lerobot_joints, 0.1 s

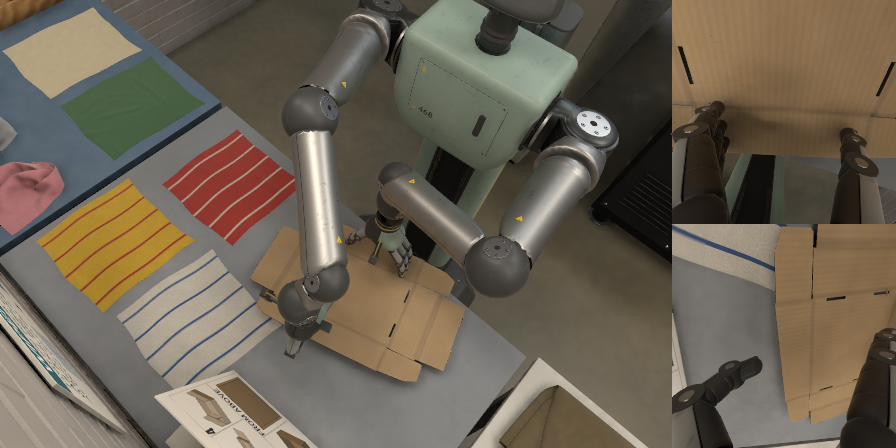R joints 104 -9 -130 55 -68 43 -38, 589 6 92, -18 -3 -98, -96 -22 18, 115, tips 0 -32 129, 23 100 131, 0 101 130, -23 100 131. L joints 96 6 -112 125 -70 -8 -51, 314 5 29, 1 0 -100, 21 -98 0, 126, tips 0 76 145, 23 -74 147, 0 -74 147, -23 -74 146. Torso joints 706. Base. Camera 917 223 1202, -44 -25 -86, -61 78 8
{"right_j1.pos": 103.8, "right_j2.pos": -9.3, "right_j3.pos": -129.6, "right_j4.pos": 55.3, "right_j5.pos": -67.9, "right_j6.pos": 42.8, "right_j7.pos": -38.4, "right_grip.pos": 91, "right_thumb_x.pos": 0.0, "right_thumb_y.pos": -31.9, "right_thumb_z.pos": 128.6, "right_index_x.pos": 23.0, "right_index_y.pos": 100.3, "right_index_z.pos": 131.2, "right_middle_x.pos": 0.0, "right_middle_y.pos": 100.5, "right_middle_z.pos": 130.5, "right_ring_x.pos": -23.0, "right_ring_y.pos": 100.3, "right_ring_z.pos": 131.2, "left_j1.pos": 95.5, "left_j2.pos": 5.9, "left_j3.pos": -111.8, "left_j4.pos": 124.9, "left_j5.pos": -69.7, "left_j6.pos": -7.8, "left_j7.pos": -51.1, "left_grip.pos": 100, "left_thumb_x.pos": 0.0, "left_thumb_y.pos": 76.0, "left_thumb_z.pos": 145.1, "left_index_x.pos": 23.0, "left_index_y.pos": -73.5, "left_index_z.pos": 146.7, "left_middle_x.pos": 0.0, "left_middle_y.pos": -74.0, "left_middle_z.pos": 146.9, "left_ring_x.pos": -23.0, "left_ring_y.pos": -73.8, "left_ring_z.pos": 146.4, "t1.pos": 705.9, "forward.pos": 0.0, "left.pos": 0.0, "turn_left.pos": 0.0}

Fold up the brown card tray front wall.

{"right_j1.pos": 103.6, "right_j2.pos": -9.2, "right_j3.pos": -129.5, "right_j4.pos": 55.5, "right_j5.pos": -67.8, "right_j6.pos": 42.5, "right_j7.pos": -38.2, "right_grip.pos": 91, "right_thumb_x.pos": 0.0, "right_thumb_y.pos": -31.2, "right_thumb_z.pos": 128.9, "right_index_x.pos": 23.0, "right_index_y.pos": 103.4, "right_index_z.pos": 128.3, "right_middle_x.pos": 0.0, "right_middle_y.pos": 99.8, "right_middle_z.pos": 130.9, "right_ring_x.pos": -23.0, "right_ring_y.pos": 103.4, "right_ring_z.pos": 128.3, "left_j1.pos": 95.5, "left_j2.pos": 6.0, "left_j3.pos": -111.8, "left_j4.pos": 125.0, "left_j5.pos": -69.6, "left_j6.pos": -8.0, "left_j7.pos": -51.1, "left_grip.pos": 100, "left_thumb_x.pos": 0.0, "left_thumb_y.pos": 75.9, "left_thumb_z.pos": 145.2, "left_index_x.pos": 23.0, "left_index_y.pos": -73.7, "left_index_z.pos": 146.6, "left_middle_x.pos": 0.0, "left_middle_y.pos": -73.9, "left_middle_z.pos": 147.0, "left_ring_x.pos": -23.0, "left_ring_y.pos": -74.1, "left_ring_z.pos": 146.1, "t1.pos": 705.8, "forward.pos": 0.0, "left.pos": 0.0, "turn_left.pos": 0.0}
